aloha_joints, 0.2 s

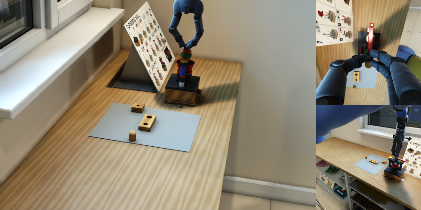R joints 122 38 -129 105 -67 20 -37, 766 -278 228, -1 0 -100, -99 -16 1, 6, tips 0 -15 176, 15 13 178, -15 14 177. Torso joints 642. Base. Camera 261 1483 814, 29 -86 -42, -94 -35 6
[2.128, 0.669, -2.246, 1.825, -1.174, 0.346, -0.652, 0.04, 0.000, -0.015, 0.176, 0.015, 0.013, 0.178, -0.015, 0.014, 0.177, 0.642, 0.000, 0.000, 0.000]

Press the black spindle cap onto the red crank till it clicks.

[2.124, 0.669, -2.247, 1.823, -1.172, 0.343, -0.653, 0.00, 0.000, 0.004, 0.168, 0.015, -0.002, 0.172, -0.015, -0.001, 0.171, 0.642, 0.000, 0.000, 0.000]
